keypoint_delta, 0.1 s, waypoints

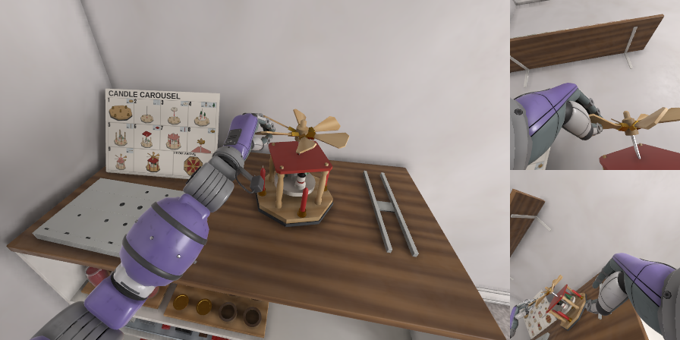R 504 294 184, -87 18 46, 47 -1 88, 15, tips 15 26 125, 15 68 126, 7 43 74, -10 41 66. L 32 257 503, 56 41 72, 6 84 -53, 0, tips 15 -38 124, 24 -53 125, 7 -54 125, -10 -42 57. Base. Head 9 36. Camera 1314, 0 59 81, 100 0 0

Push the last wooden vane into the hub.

R500500499502500506498500498t500500500i500500500m500501499r500500498 L507502504t501494498i499503499m500504498r500501501 B500500500 E501500
